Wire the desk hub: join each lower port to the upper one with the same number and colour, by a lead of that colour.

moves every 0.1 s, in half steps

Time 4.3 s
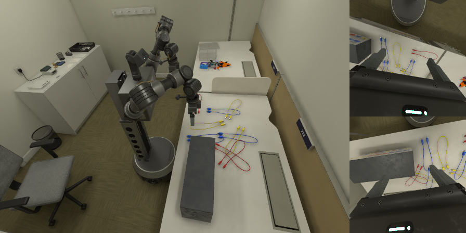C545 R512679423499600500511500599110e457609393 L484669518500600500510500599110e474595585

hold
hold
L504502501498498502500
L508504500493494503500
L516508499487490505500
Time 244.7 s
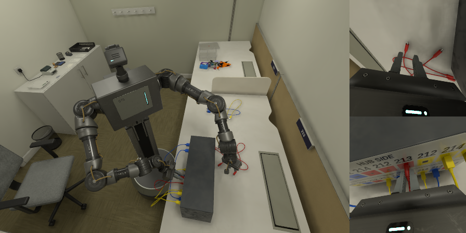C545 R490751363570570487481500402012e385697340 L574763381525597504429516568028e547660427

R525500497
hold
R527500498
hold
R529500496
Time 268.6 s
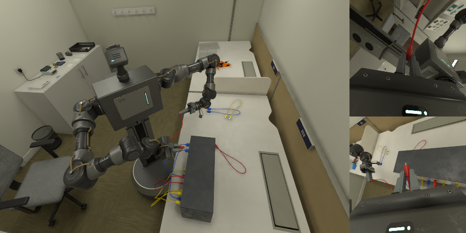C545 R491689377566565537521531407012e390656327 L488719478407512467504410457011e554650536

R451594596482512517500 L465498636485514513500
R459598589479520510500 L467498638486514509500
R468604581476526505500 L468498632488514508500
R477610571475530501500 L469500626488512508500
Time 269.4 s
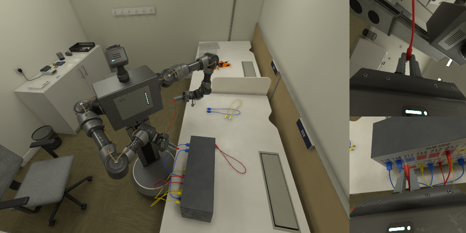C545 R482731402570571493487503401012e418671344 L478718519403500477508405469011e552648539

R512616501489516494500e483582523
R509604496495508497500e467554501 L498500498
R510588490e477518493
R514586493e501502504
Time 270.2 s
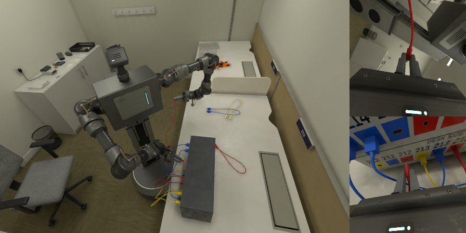C545 R488768401571570487482500402012e419685351 L478718519403500478507405469011e552649539

R524558491e481556521
R518536492e486536516
Re492518507
hold
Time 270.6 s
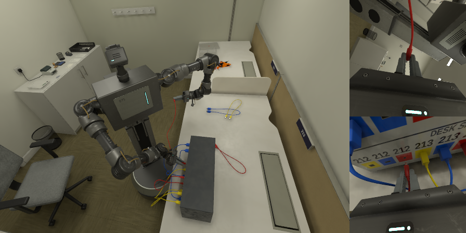C545 R491775400571570486481499402012e416693354 L478718519403500478507405469011e552649539

hold
hold
R500500500
R508500500
R521498498
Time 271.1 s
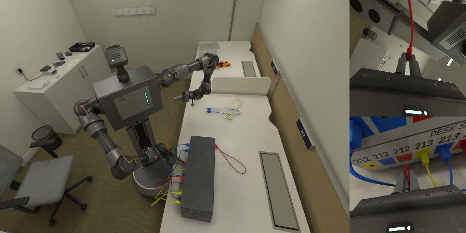C545 R491775400571570486481500402012e416693354 L478718519403500478507405469011e552649539

R529498496
R532498494
R528500496
R526498495
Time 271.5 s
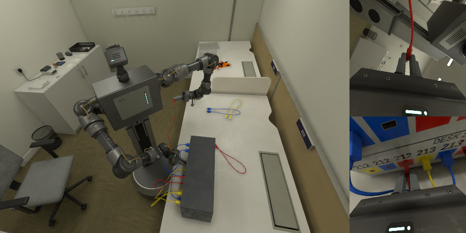C545 R496774399570570486481499402012e418693356 L477718519402500478507405469011e552649539

R521500498
R523500497
R525500497
R525500497
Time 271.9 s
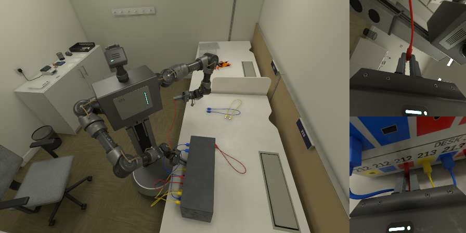C545 R497774399570570486481499402012e418693356 L477718519402500478507405469011e552649539

R521500498
R523500497
R527500498
hold
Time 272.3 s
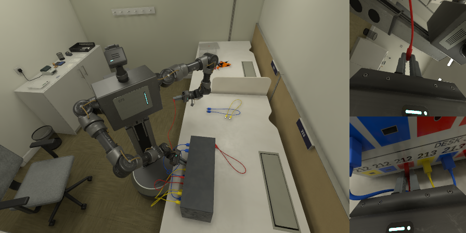C545 R497774399570570486481499402012e418693356 L477718519403500478507405469011e552649539

hold
R504502501501500496523
R502502500
hold
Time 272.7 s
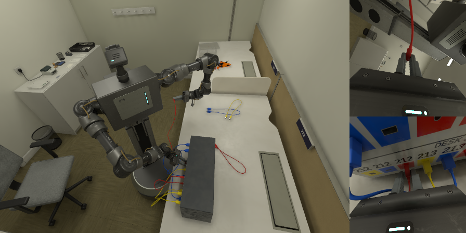C545 R497775399570570486481500402027e418693356 L478718519403500478507405469011e552649539

R500498502
R496496501
L498498500
hold
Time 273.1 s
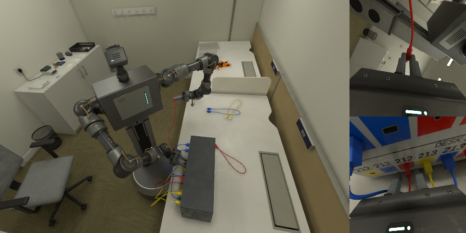C545 R497774399571569486481500402035e418693356 L478718519403500478507405469011e552649539

hold
hold
hold
hold
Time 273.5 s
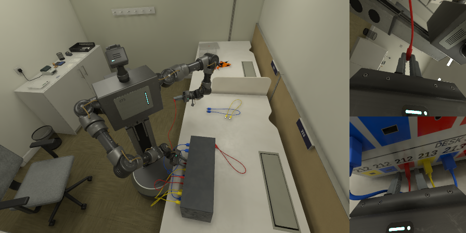C545 R497774399571569486481500402035e418693356 L478718519403500478507405469011e552649539

R483484503502500500491 L503498484500502500500
R468464507 L509498467500504502500
R451434510500500500500 L514494446499508504500
R443414510 L516492434501510504500
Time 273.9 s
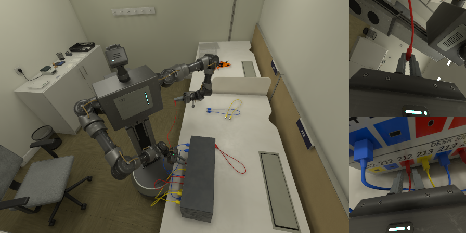C545 R492768401571570487482500402026e415691352 L480718513402499480508405469011e553650537

R441402508 L518490424501512504500
R447400509 L519492420501512506500
R461406508500490500500 L520490414501514506500
R474418509500474500500 L521490410499516504500
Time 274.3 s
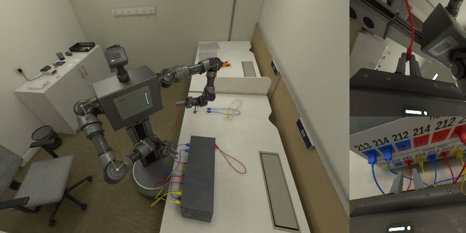C545 R483752403571569487482500402026e407691346 L483716501401496488508406468011e556654531

R494438507498456498500 L520488406500518502500
R513456507497442493500 L518488406498520500500
R523458505497434487500 L516488405498520498500
R524452503495432483500 L512486404497520495500
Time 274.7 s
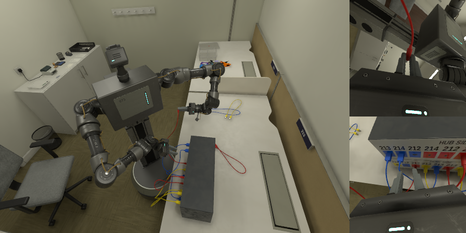C545 R483740404573567512517499402026e400682338 L487714480400495502504405468011e561660519

R516440501496432479500 L508484406495520493500
R509432498495434474500 L505484407494520489500
R497420493496438471500e456444466 L503484409493520484500
R486410491496440469500 L499484408494518482500
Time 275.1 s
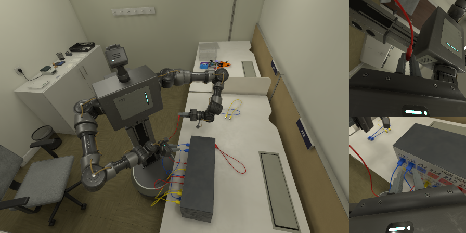C545 R485727404571556542556490418026e392672331 L489711462401503516493405471011e565664503

R473402490498444471500 L493482407494518478500
R465396491498446471500 L489482408495518476500
R457394493498448473500 L486480411493516474500
R450394495497448475500 L484480413493514474500
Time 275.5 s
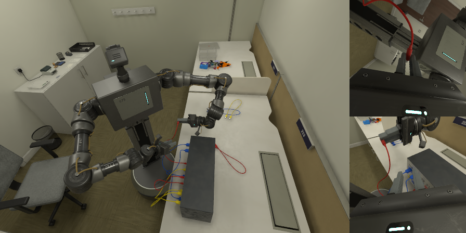C545 R479707402562544565578475443026e383660326 L487707445406518528475406477011e567664485

R464422515498456481500 L484480419495512476500
R488460536499466487500 L485480427496510479500
R512498552499480494500e547496510 L488484442497508485500
R524514550 L491488457498506489500e491482445
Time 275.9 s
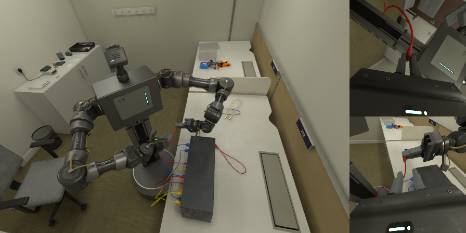C545 R475697407549540578587466463026e385654326 L484704430412532534460410482011e566661468

R521514535 L495492476499502494500
L496496489
hold
R498500500
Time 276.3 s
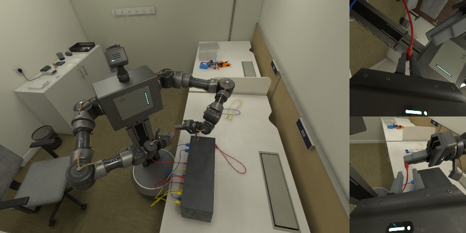C545 R478699412548540578587466464026e390655327 L483703427413535534458411482011e565659464

hold
hold
hold
R500500500 L500500502
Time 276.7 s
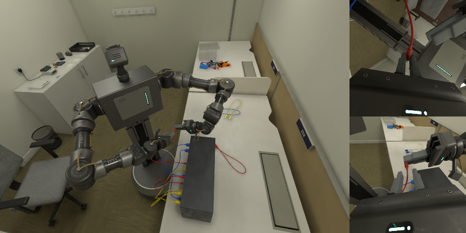C545 R478699412548540578587466463026e390655327 L483703427413535534458411482011e565659464

R500500500 L500500502
hold
hold
hold
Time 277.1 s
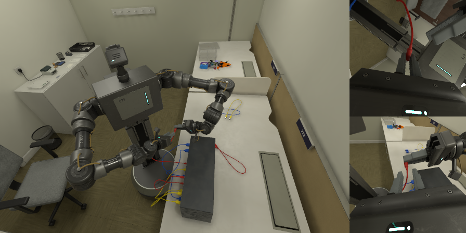C545 R478699412548540578587466463026e390655327 L483703427413535534458411482011e565659464

R506508518
R513516535
R520524549500498500500
R525524548
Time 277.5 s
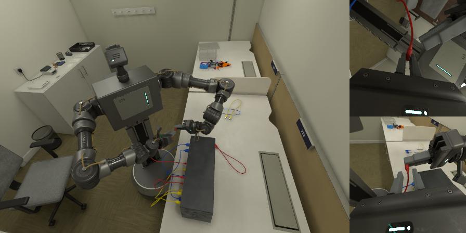C545 R480702417548540578587466464026e395658329 L483703427413535534458411482011e565659464

R522520541
R518516532
R510510519
hold
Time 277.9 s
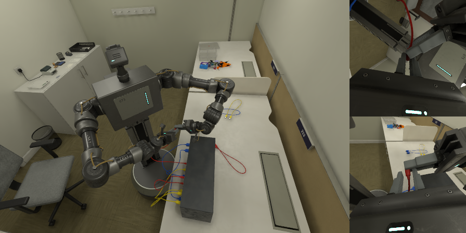C545 R484705424548540578587466464026e401661332 L483703427413535534458411482011e565659464

hold
L500500500
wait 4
R498498500
hold
hold
hold
R500500500500500500475
hold
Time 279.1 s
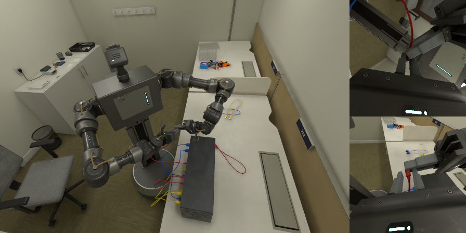C545 R484705424548540578587466464026e401661332 L483703427413535534458411482011e565659464

hold
hold
R498500502
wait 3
L500500498500500500516
hold
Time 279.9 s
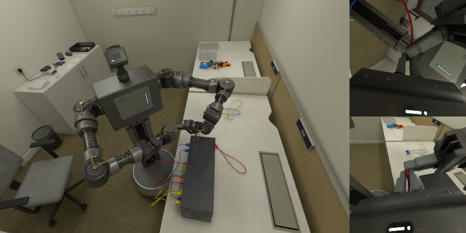C545 R484705423548540578587466464011e401661332 L483703427413535535457411482011e565659464

hold
hold
hold
L500500502
L509496498
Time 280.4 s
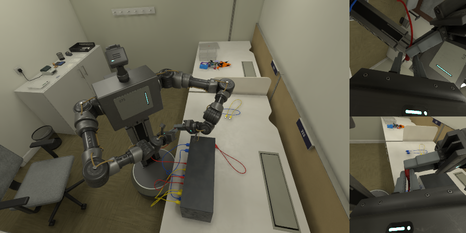C545 R483705424548540578587466464011e401661332 L483703427413535535457411482027e565659464

L526488491
L545488483499494496500
L554494479500484490500
R506510493502504502500 L556516485500474480500
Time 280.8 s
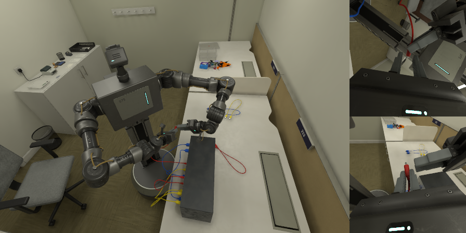C545 R483705423548540578587466464011e401661332 L490701424412537531456412481027e566655465

R514526483503512507500 L554544503500466469500
R524544466505524515500 L555566520502464462500
R527556450507538524500 L559576531503464458500
R521562439510550531500 L566574534501468455500
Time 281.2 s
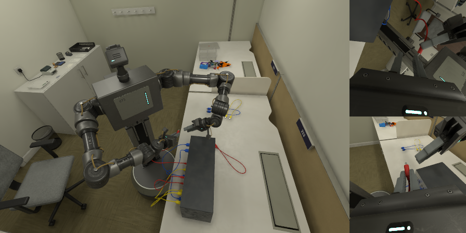C545 R487712418555542572584475451011e399666332 L501712427418557512443424468027e568655480

R508562434510556531500 L570572537501470455500
R495558429510560531500 L573570540501474455500
R485552427508562530500 L577570543502474453500
R477548426506564528500e459514491 L579566543500476453500
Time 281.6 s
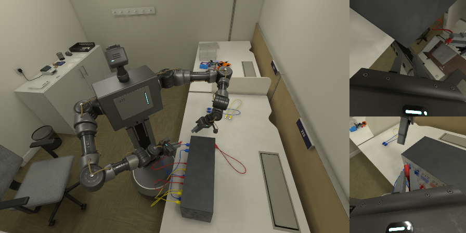C545 R487724405569551551562495422011e391673331 L515726434437578499430444456027e568654494

R471544426505564526500 L581566542500478453500
R462544427503564523500 L583564542498480453500
R458540426502566521500 L583564540496480450500
R458538426498566520500 L582562540494482450500
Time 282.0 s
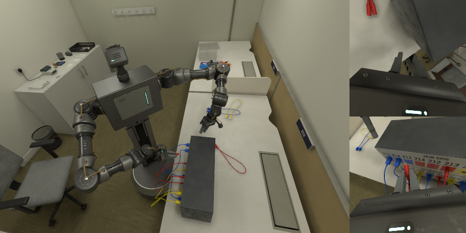C545 R481732390576562521523504403011e384675330 L531738442465593491423466446027e566654506

R460534430494566517500 L582562538494484450500
R475536444493558513500e535498509 L581562533493484447500
R504538464494542509500e550508517 L574560526489486447500
R531544478495524505500e549518521 L558562514490488453500
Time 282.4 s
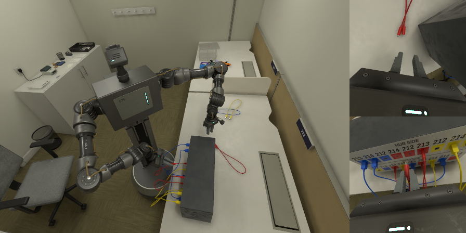C545 R476739379572569490485502401011e388676331 L546750449500599484422490438027e564656513

R546550487 L540564502493492468500
R549552490 L522562492495496483500e503522476
R545546489 L511556488e503522476
R532532493 L506538489
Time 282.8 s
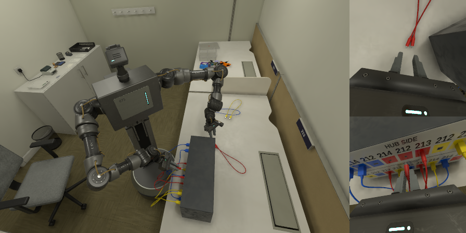C545 R485749377571569487481500402011e394682335 L552762449515597481423500436027e564660510

R517516497 L501520496
hold
hold
hold
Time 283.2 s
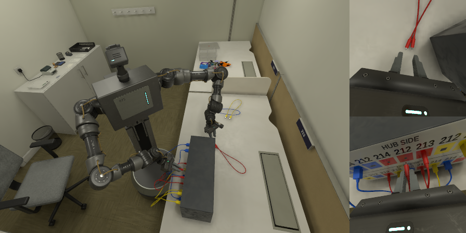C545 R487751377571569487482500402011e395683336 L552765448515597481423499436027e564662509

hold
hold
hold
L498498498
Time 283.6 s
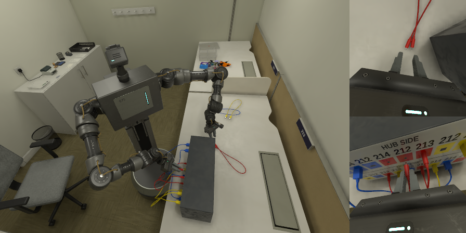C545 R487751377571569487482500402011e395683336 L552765448515597481423499436027e564662509

hold
hold
L500500500
hold
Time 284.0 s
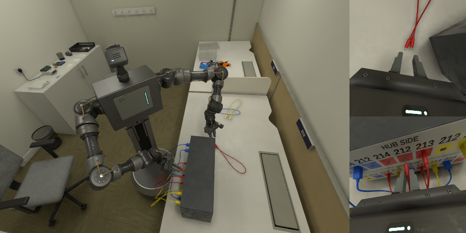C545 R487751377571569487482500402011e395683336 L552764448515597481423499436027e564662509

hold
R504500499
R513500497500500502500
R524498495
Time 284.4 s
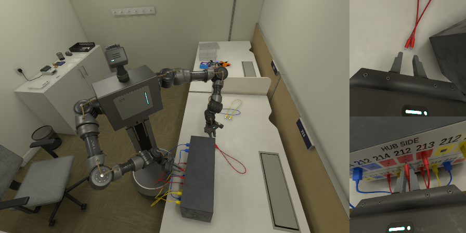C545 R488751376571570487481500402011e396683336 L552764448515597481423499436027e564662509

R528498494
R528500494
R526498495
R523496497
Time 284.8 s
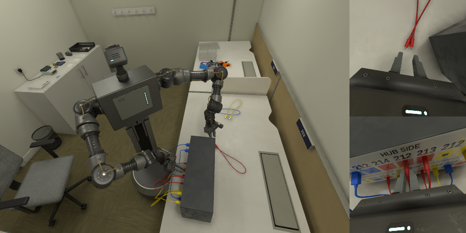C545 R491751375569571487482500402011e399682338 L552764448516597481423499436027e564662509

R523496497
R523496497
R526496495
R528496496
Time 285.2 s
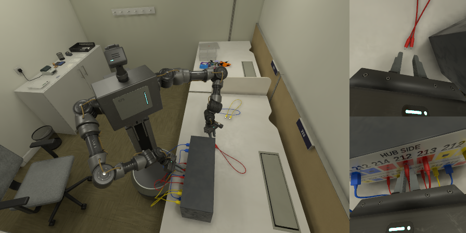C545 R491751375569571487482500402011e400682338 L552764448516597481423500436027e564662509

hold
hold
R529496496
hold
hold
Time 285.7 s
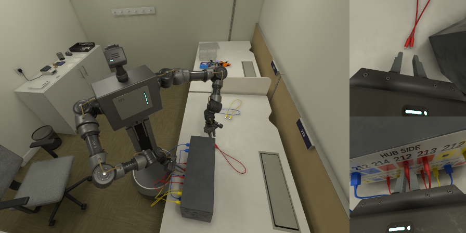C545 R491751375569571487482499402011e400682338 L552764448516597481423500436027e564662509

R529496496
R533498497502502492500
R534502495502502490500
R533504497
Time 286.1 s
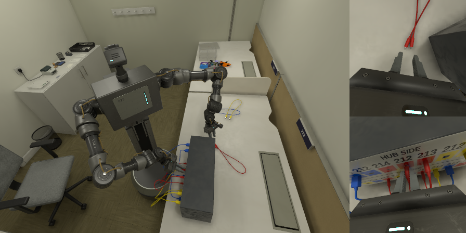C545 R492751375571570487481500402012e400683338 L552764448516597481423500436027e564662509

R529508496
R529508496
R529510496
R531508496
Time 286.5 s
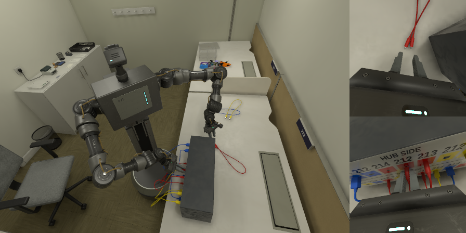C545 R493751375571569486481500402012e400683338 L551764448516597481423500436027e564662509

hold
R529506496
R531506496500500498500
R529506496
hold
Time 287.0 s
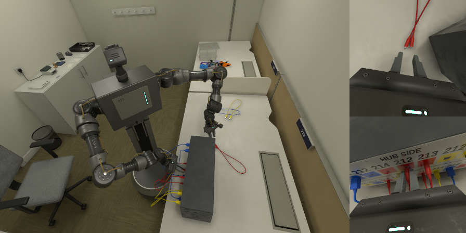C545 R494752375571569486481500402012e400684339 L551764448516597481423500436027e564662509

hold
R529504496
R531502496500500500500
R531498496500498500500
R531494496500498500500
R533490497
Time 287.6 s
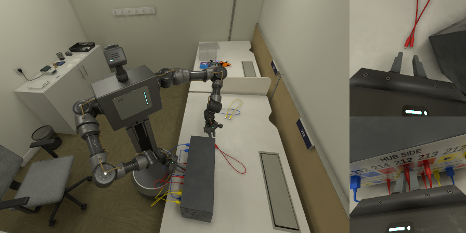C545 R494752375570570487482500402011e401683339 L551764448516597481423500436027e564662509

R533486497
R533482497
R533480497
hold
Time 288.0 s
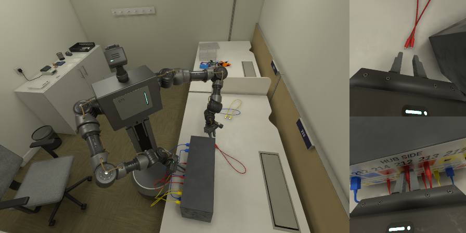C545 R494751375568572487482500402012e402682339 L552764448516597481423500436027e564662509

R533478497
R533480497
R535480497
R535480497
